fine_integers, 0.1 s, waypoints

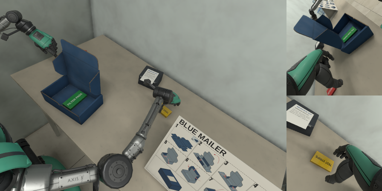R 742 -302 75, 1 0 -100, 100 -5 1, 76, tips 15 1 125, 21 92 125, 4 92 125, -13 93 122, -28 95 107. L 498 322 149, 28 4 -96, -25 97 -3, 48, tips 15 -4 124, 15 -90 125, 6 -44 74, -10 -40 66, -21 -39 59. Base. Camera 209 -495 775, 54 35 -76, 66 -74 13
74193,-30205,7528,22704,21550,133,7557,1492,142,12455,2106,9189,12540,434,9210,12543,-1261,9284,12167,-2791,9451,10722,49773,32236,14905,-3584,28346,137,4812,1531,-375,12385,1511,-9003,12504,620,-4370,7395,-1007,-4047,6555,-2105,-3931,5939,0,0,0

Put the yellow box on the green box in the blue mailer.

74192,-30201,7529,22757,21635,224,7513,1497,174,12435,2107,9192,12538,355,9242,12554,-1263,9266,12168,-2862,9415,10737,53065,33592,13921,-4283,28103,316,4920,1527,-376,12381,1512,-9008,12502,622,-4388,7436,-1016,-4031,6524,-2132,-3935,5874,39,-12,0
